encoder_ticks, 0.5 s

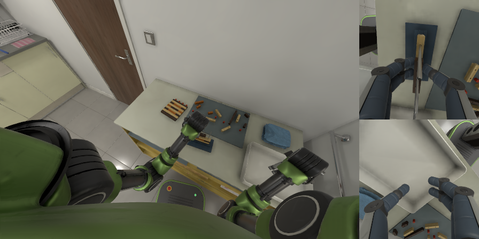R joints 38 -7 140 -12 -94 -166, 330 -447 155, 0 0 -100, -54 84 0, 35, tips 0 -27 146, 12 25 147, -12 25 147. L joints -36 7 119 -16 -90 -158, 456 -21 129, -2 -1 -100, 99 -16 -2, 11, tips 0 13 145, 12 -16 147, -12 -16 146. Torso joints 678. Base. Camera 101 13 801, 53 12 -84, 21 -98 0
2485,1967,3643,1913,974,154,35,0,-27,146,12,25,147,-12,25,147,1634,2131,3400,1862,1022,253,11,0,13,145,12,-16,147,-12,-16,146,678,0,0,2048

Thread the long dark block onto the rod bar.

2485,1967,3643,1913,974,154,35,0,-27,146,12,26,147,-12,25,146,1634,2115,3384,1861,1055,263,17,0,16,146,12,-19,147,-12,-19,147,678,0,0,2048
